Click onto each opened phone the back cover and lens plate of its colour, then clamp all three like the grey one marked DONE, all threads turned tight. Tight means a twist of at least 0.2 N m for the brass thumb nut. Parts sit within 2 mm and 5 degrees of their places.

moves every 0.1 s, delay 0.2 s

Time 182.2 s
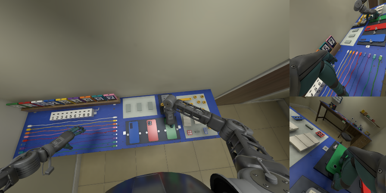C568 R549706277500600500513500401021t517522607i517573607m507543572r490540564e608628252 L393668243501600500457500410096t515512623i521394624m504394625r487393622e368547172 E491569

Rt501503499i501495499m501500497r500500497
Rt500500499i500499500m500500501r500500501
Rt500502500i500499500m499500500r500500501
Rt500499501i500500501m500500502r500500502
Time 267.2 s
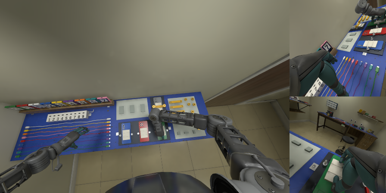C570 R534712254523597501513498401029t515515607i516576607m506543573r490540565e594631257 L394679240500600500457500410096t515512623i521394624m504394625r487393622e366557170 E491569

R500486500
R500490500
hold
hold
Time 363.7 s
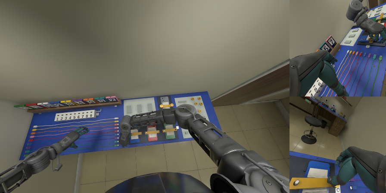C569 R466706241501600500468500405040t526516625i524571625m507572625r490540566e552625271 L394678244501600500456500410096t515512623i521394624m504394625r487393622e365556175 E491569

R493500514t486501501
R501501515t487493502
R506502512t491489502
R506501508t495486503
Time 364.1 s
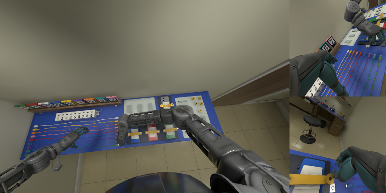C569 R462705243500600500468500405020t519536621i524571625m507572625r490540566e549625270 L394677244500600500456500410096t515512623i521394624m504394625r487393622e365556175 E491569

Rt499484503
R503501504t502483503
Rt504482503
Rt505481503
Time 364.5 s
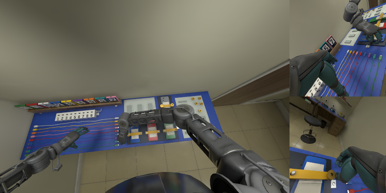C569 R463705245499600499468499405024t509533622i524571625m507572625r490540566e550625271 L394678244500600500456500410096t515512623i521394624m504394625r487393622e365556175 E491569

R505502505t507480502
R510502506t508480502
R514503508t509481502i500499500m500499500
R516503514t511481502
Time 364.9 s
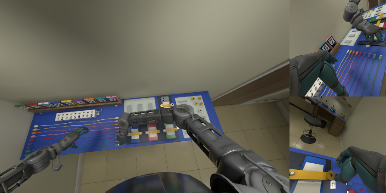C569 R463705245499600499469499405028t509528623i524571625m507572625r490540566e550625271 L394677244500600500456500410096t515512623i521394624m504394625r487393622e365556175 E491569

R515503518501498499500t510491502
R513504516501489498500t513490502i500499500m500498500
R503501504500482500500t503506500
R497499499500487500500t499507500
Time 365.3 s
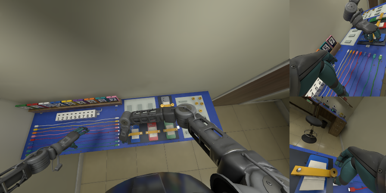C569 R465706247500600500471500404041t514515625i524570625m507571625r490540566e551625271 L393678242500600500457500410096t515512623i521394624m504394625r487393622e365557172 E491569

R500499501500495500500t497507499
hold
hold
hold
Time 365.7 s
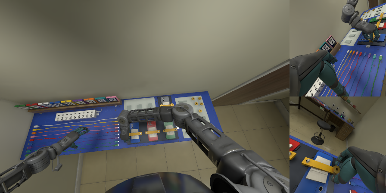C569 R467706250500600500487500401033t516522625i524570625m507569625r490540566e548623272 L394678244500600500456500410096t515512623i521394624m504394625r487393622e365556175 E491569

Ri500499500m500498500
R500501498t500503500i500495500m500495500
R500502497500504500500m500495500
R499501498500522500500t500504500i500495500m500495500e520503503
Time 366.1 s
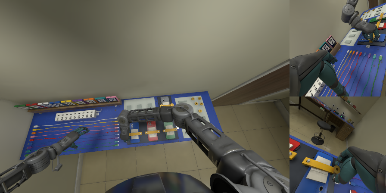C569 R467706250499600500487500401029t515524624i524569625m507568625r490540566e548623272 L394678244500600500456500410096t515512623i521394624m504394625r487393622e365556175 E491569

R500500500500541500500t500501500i500500499m500499500
R501500500500550500500t501507498i500499499m499498498r500500499
R500500499499552500500t501512497i499496499m499496498r500500497e546513490
R499499500499550500500t502516496i499494499m499493497e542519478
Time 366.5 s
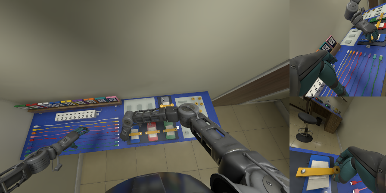C569 R467706249500600500450500413024t515526624i524565625m507564626r490540566e556625272 L394677244501600500456501410096t515512623i521394624m504394625r487393622e365556175 E491569

R499499500500548501500i499494499r500500497
R499499499500548501500t504515496i499493498m500492497r500500497e531527457
R499498500500549501500t507515496i499492498
R499498498500550500500m500494498r500500497
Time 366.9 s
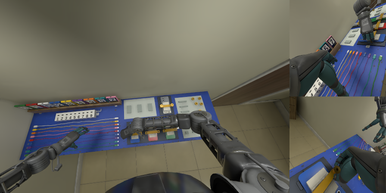C569 R467706250500600500406500467019t511529623i523564625m506562624r490540563e573631265 L394677244501600500456500410096t515512623i521394624m504394625r487393622e365556175 E491569

R499498499500552500500t511515496r500501497
R499498497500544500500t506508499i499495499m500498500r500500499
R499498497501525500500t501500500i499500500m500502501r500500502
Rt500497500i500502500m500503500
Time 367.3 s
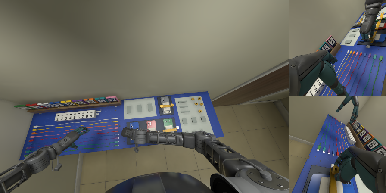C569 R468706251500600499407500537016t509530623i524563625m506559624r490541559e580644239 L394677244501600500456501410096t515512623i521394624m504394625r487393622e365556175 E491569

Rt501496500i500504500m500505500
Rt501496500i500504500m500505500
Ri500503500
hold
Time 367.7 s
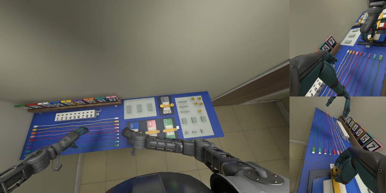C569 R467705251500600500413500549024t508526623i524566625m506564624r490540561e579646229 L394677244500600500456500410096t515512623i521394624m504394625r487393622e365556175 E491569

hold
Rt502500500i500501500m500502500r500500501
Rt504500501m500503501r500500503
Rt505499501i500501500m500503501r500500504
Rt504499501i500501500
Rm500501500
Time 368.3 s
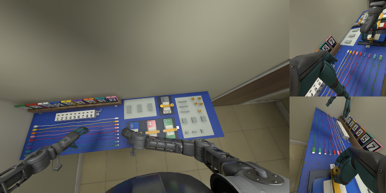C569 R467705251500600500413500549028t510525623i524568625m506567625r490540562e579646229 L394677244500600500456500410096t515512623i521394624m504394625r487393622e365556175 E491569

R500497500t502500500i500501500r500500501
R500490500
R502482501500501500500m500501500
R506477502
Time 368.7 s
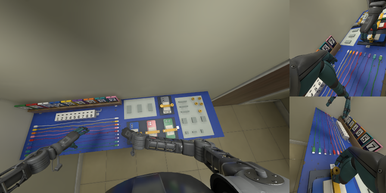C569 R467705251500600500413500549031t514524624i524569625m506569625r490540565e579646229 L394677244500600500456500410096t515512623i521394624m504394625r487393622e365556175 E491569

R513478504500503500500t500496500i500504500m500504500
R524485507500506500500
R535493511499508500500
R544498514499510500500e538489495
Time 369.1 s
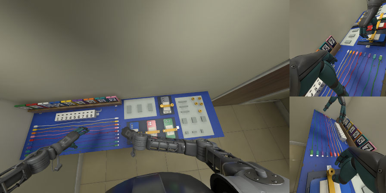C569 R470696252500600500414500551032t515523624i524570625m506571625r490540566e582646229 L394677244500600500456500410096t515512623i521394624m504394625r487393622e365556175 E491569

R550500516500512500500e541486494
R552501516500512500500
R552501517500512499500
R552501517500513499500
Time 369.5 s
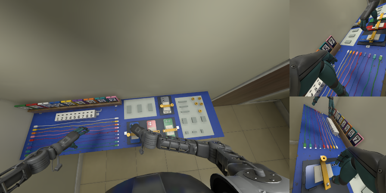C569 R487694257499600500422500563038t515520624i524574625m506573625r490540566e597642227 L394677244501600500456501410096t515512623i521394624m504394625r487393622e365556175 E491569

R552501517500513500500
R553501516500512500500
R552500517500512499500
R552500517500512499500e532470498
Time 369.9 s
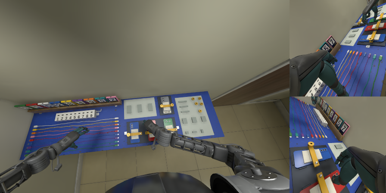C569 R509695264499600499435500576039t515520624i524574625m506573625r490540566e613633222 L394677244501600500456500410096t515512623i521394624m504394625r487393622e365556175 E491569

R552501517500513500500e530467499
R553501517500513500500e528466499
R552501516500512500500
R552501517500512499500
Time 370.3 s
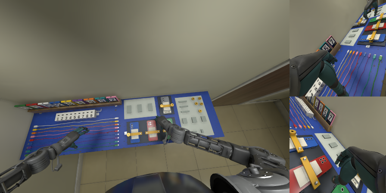C569 R532695271499600500449500586039t515520624i524574625m506573625r490540566e627620221 L394677244501600500456500410096t515512623i521394624m504394625r487393622e365556175 E491569

R553500517500513499500
R552500517500513500500
R553501517500512500500
R553501517500512499500
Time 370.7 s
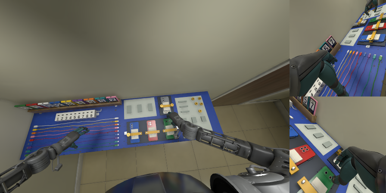C569 R554695278500600499465500594039t515520624i524574625m506573625r490540566e637606221 L394678244501600500456500410096t515512623i521394624m504394625r487393622e365556175 E491569

R553500516500513499500
R552500516500513499500
R552500517500512500500
R553501517500512500500
